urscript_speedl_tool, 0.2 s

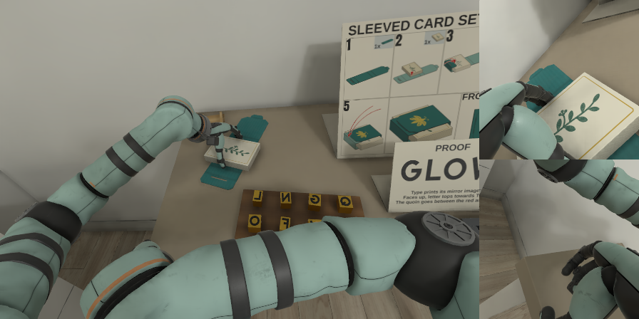R -176 406 142, -1 100 1, -49 -2 87, 28, tips 13 11 90, 13 67 91, 5 36 62. L -69 429 463, 20 98 -7, -47 4 -88, 81, tips 19 10 102, 18 -91 102, 4 -96 102. Base. Head 22 30. Camera 440, -7 70 71, 99 10 0

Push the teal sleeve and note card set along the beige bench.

speedl(in_tool([0.000, 0.000, 0.000, 0.00, 0.00, 0.00]), a=5) # right
rq_move(166) # right
set_thumb([0.000, 0.000, 0.000]) # right
set_index([0.000, 0.000, 0.000]) # right
set_middle([0.000, 0.000, 0.000]) # right
speedl(in_tool([-0.001, 0.011, -0.002, -0.02, 0.02, 0.06]), a=5) # left
rq_move(0) # left
set_thumb([0.000, 0.014, -0.003]) # left
set_index([0.000, -0.006, 0.003]) # left
set_middle([-0.001, -0.008, 0.000]) # left
set_base([0.000, 0.000, 0.00])
set_head([0.00, 0.00])
